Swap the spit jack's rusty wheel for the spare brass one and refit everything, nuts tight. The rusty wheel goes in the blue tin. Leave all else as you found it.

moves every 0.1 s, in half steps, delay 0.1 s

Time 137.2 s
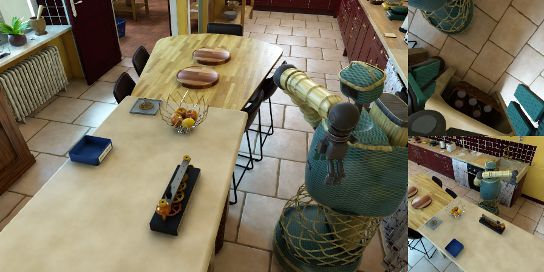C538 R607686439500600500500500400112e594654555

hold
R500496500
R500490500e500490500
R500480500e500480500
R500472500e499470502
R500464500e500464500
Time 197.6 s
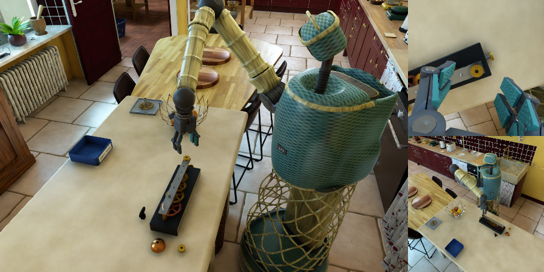C538 R482709504499600499581501558076e511592605

hold
R500518500502500498472
R500538502
R498554500500500500500
R498558500
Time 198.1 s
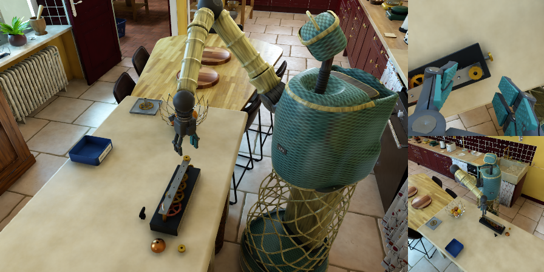C538 R482715504500600500581499558049e508593601

R500548500
R502536500
R502520500
hold
hold
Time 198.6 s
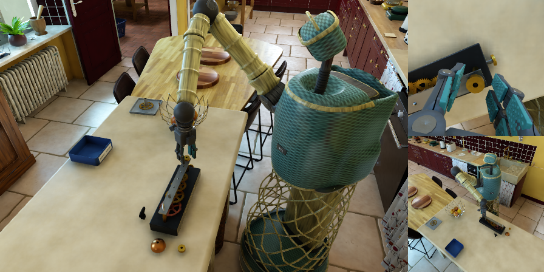C538 R482725504500600500581500558048e504595597

hold
hold
R500498498500492500467
R500498498500478500500
R500500500500444500500
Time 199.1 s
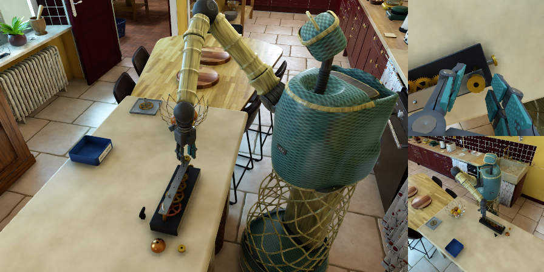C538 R482725504500600500576500565028e504596599

R500502500500412500500
R498500500500396500500
R498500500500392500500
R498500498500392500500
R498500498500394500500
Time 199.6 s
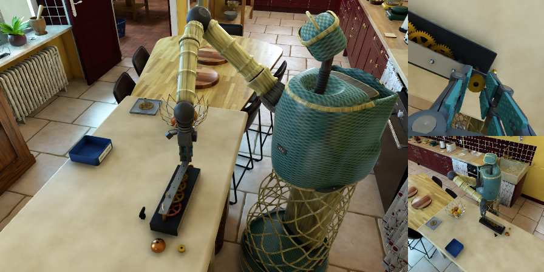C538 R482725504500600500493500600025e495609608

R498500498498392500500
R498500498498392500500
R500500498500392500500
R500500498500392502500
R500500498498394500500
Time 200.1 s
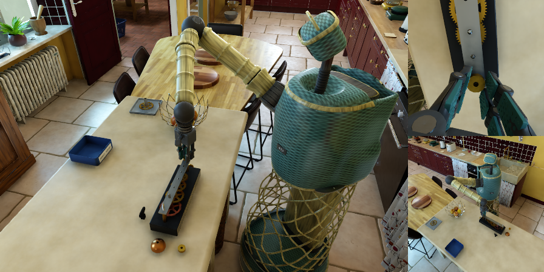C538 R482725504500600500411500546025e489621614

R500500498500396500500
R500500498500396500500
R500500498500398500500
R500500498500398500500
R500500500500398500500
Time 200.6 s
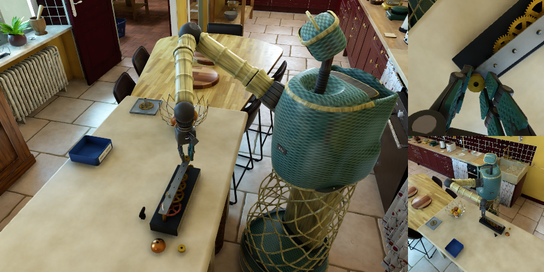C538 R482725504500600500413500451025e485629618

R500500500500396500500
R500500500500398500500
R500500500500398500500
R500500500500398502500e489530509
R500500500500400502500
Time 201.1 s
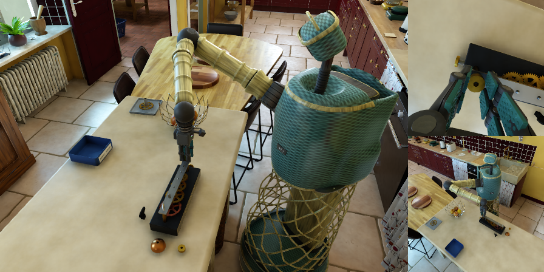C538 R482725504500600500493500400025e482637620

R500500500500400500500
R500500500500396500500
R500500500500396500500
R500500502500398500500
R500500502500398502500
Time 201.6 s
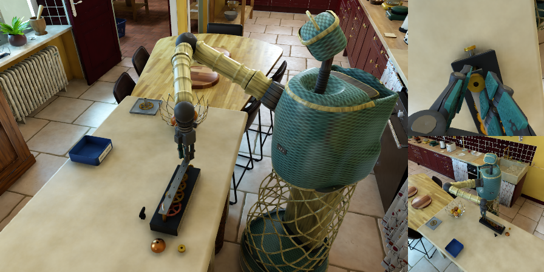C538 R482725504500600500579500438025e481642622

R500500502500412502500
R500500502500450500500
hold
hold
R500500500500546500512e500498498
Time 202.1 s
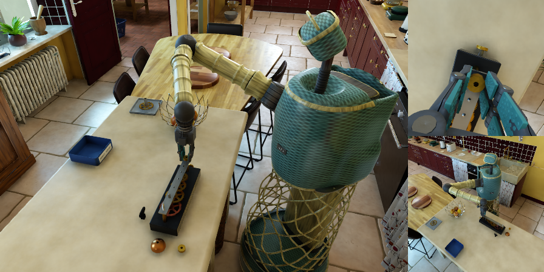C538 R482725504500600499597500476025e480644622

R500500500500590500500
R500500500500602500500
R502500500500604498500
R502498498500604498500
R502500500500602500500
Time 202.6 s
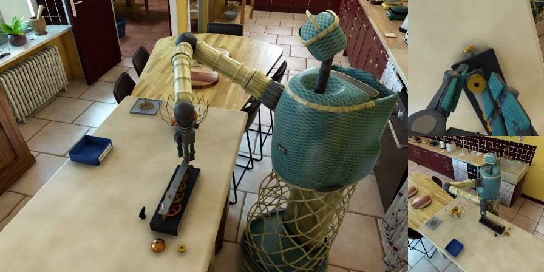C538 R482725504500600500538499408037e482640621

R500500500500602500500
R500500500500604500500
R500498500500604500500e508482495
R502498498500604498500
R502500498500602498500
